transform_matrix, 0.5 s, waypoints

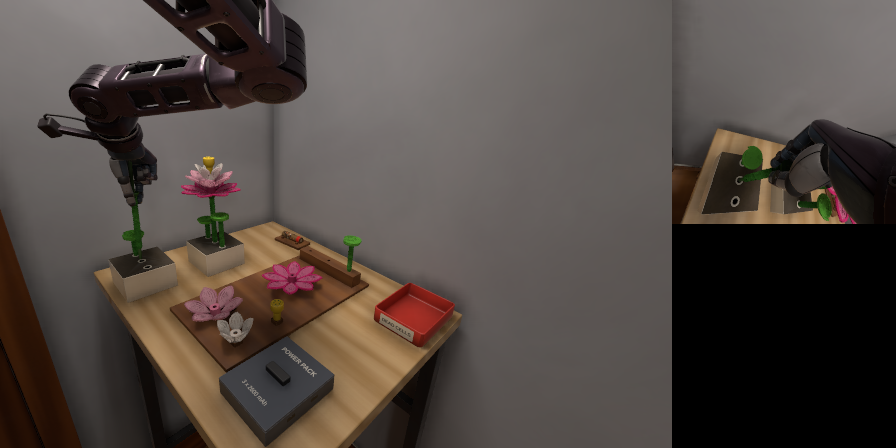R 447 14 186, -8 -7 -99, 94 32 -10, 4, tips 13 28 104, 20 43 106, 5 46 105, -9 36 47, -18 35 43. Base. Camera -127 -368 402, 92 0 -38, 3 -100 7
matrix: -0.327 0.942 -0.080 0.447 0.944 0.322 -0.069 0.014 -0.039 -0.098 -0.994 0.186; gripper: 0.004; thumb: 0.013 0.028 0.104; index: 0.020 0.043 0.106; middle: 0.005 0.046 0.105; ring: -0.009 0.036 0.047; little: -0.018 0.035 0.043
base: 0.000 0.000 0.000

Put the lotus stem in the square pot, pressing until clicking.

matrix: -0.327 0.942 -0.079 0.447 0.944 0.322 -0.068 0.014 -0.039 -0.097 -0.995 0.171; gripper: 0.000; thumb: 0.016 0.042 0.100; index: 0.019 0.039 0.104; middle: 0.005 0.043 0.104
